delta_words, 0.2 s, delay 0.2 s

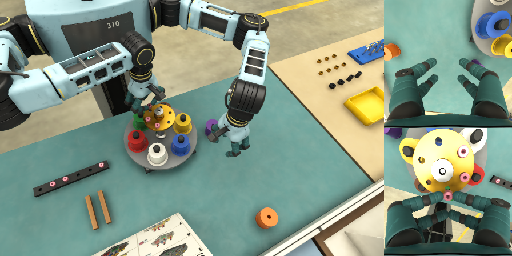R -108 598 459, 0 100 0, -68 0 -73, 12, tips 19 -14 109, 19 14 109, -19 7 108, -19 -7 109. L 148 604 330, -1 100 0, -59 -1 80, 40, tips 19 28 131, 19 -29 131, -19 -28 131, -19 28 131. Base. Camera 783, 6 84 53, 100 -7 0

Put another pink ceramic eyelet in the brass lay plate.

R down 15 away 1 close 3t500501499i500498498m500499500r500501499 L tipaway 0 close 1i500500500m500499500r500500500 B500500500
